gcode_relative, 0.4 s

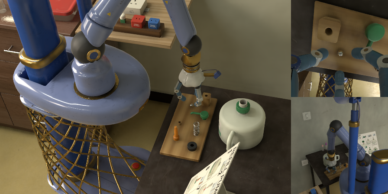R 334 198 61, 0 0 -100, -5 -100 0, 45, tips 0 -30 147, 27 16 147, -26 15 147. Base. Camera 932 -885 1328, -42 56 -71, 85 53 -9

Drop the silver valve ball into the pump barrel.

G91 G1 X-0.6 Y-1.7 Z-17.1 A0.0 B0.0 C0.0 S20.6
M100 (thumb) 0.0 4.1 0.0
M100 (index) -3.1 -1.9 -0.4
M100 (middle) 2.6 -1.9 0.1
